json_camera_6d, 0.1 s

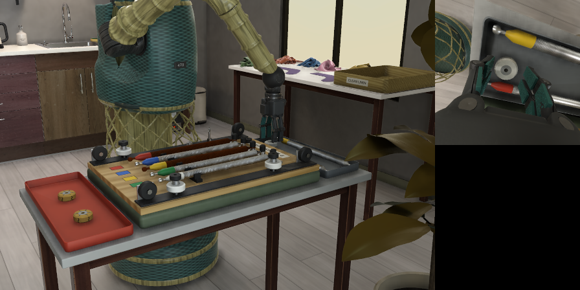R 212 -36 1853, 0 96 29, 54 24 -81, 60. Base. Camera 556, -1 -96 -29
{"arm": {"position": [0.212, -0.036, 1.853], "rotation": [0.844, -0.153, 0.515, 0.537, 0.244, -0.807], "gripper": 0.060}, "base": [0.000, 0.000, 0.000]}

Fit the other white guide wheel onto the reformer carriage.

{"arm": {"position": [0.211, -0.033, 1.854], "rotation": [0.840, -0.159, 0.519, 0.543, 0.249, -0.802], "gripper": 0.060}, "base": [0.000, 0.000, 0.000]}
